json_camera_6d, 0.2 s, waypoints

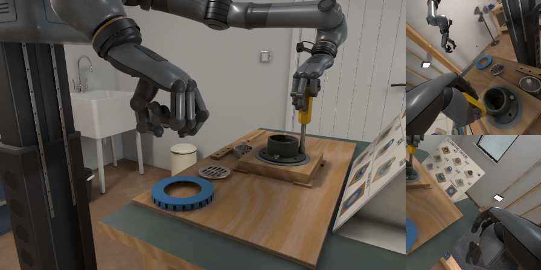R -48 4 407, 1 96 27, 96 6 -26, 9, tips 17 29 107, 25 64 109, 6 44 75, -13 40 67. L 273 -84 760, 1 96 26, 69 -20 70, 18, tips 17 -29 123, 25 -62 124, 6 -67 125, -14 -43 56. Base. Camera 319, 0 -96 -27
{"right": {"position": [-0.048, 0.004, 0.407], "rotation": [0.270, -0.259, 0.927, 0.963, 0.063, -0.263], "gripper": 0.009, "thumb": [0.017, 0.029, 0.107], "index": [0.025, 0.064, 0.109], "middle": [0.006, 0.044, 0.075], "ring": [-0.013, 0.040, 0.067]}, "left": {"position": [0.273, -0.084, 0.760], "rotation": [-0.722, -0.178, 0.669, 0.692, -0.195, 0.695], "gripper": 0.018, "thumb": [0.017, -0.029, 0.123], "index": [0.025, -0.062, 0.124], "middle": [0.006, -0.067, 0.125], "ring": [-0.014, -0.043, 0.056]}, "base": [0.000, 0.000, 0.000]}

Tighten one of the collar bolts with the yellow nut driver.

{"right": {"position": [-0.047, 0.005, 0.406], "rotation": [0.270, -0.260, 0.927, 0.963, 0.063, -0.263], "gripper": 0.009, "thumb": [0.017, 0.029, 0.107], "index": [0.026, 0.064, 0.109], "middle": [0.006, 0.044, 0.075], "ring": [-0.013, 0.040, 0.067]}, "left": {"position": [0.273, -0.082, 0.758], "rotation": [-0.737, -0.174, 0.653, 0.676, -0.199, 0.709], "gripper": 0.017, "thumb": [0.018, -0.029, 0.123], "index": [0.025, -0.062, 0.123], "middle": [0.006, -0.067, 0.125], "ring": [-0.013, -0.042, 0.056]}, "base": [0.000, 0.000, 0.000]}
